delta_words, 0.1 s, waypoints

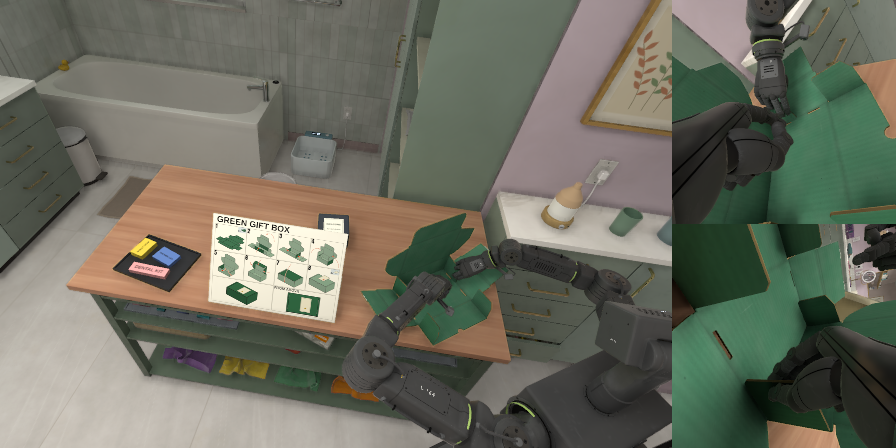R 515 1030 827, -24 86 45, -88 0 -48, 0, tips 13 35 104, 20 44 105, 7 44 104, -9 36 47, -18 35 42. L 392 957 672, 9 99 11, -65 14 -75, 0, tips 27 -65 79, 24 -91 103, 5 -34 54, -8 -32 49, -18 -31 46. Base. Camera 1074, 5 70 71, 100 -8 0

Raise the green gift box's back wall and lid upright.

R down 6 away 2 tipaway 0t507534479i495484492m496485491r501499501l501499501 L up 2 near 2 cw 1t500499500i500498499m500500500r500500500l500500500 B500500499
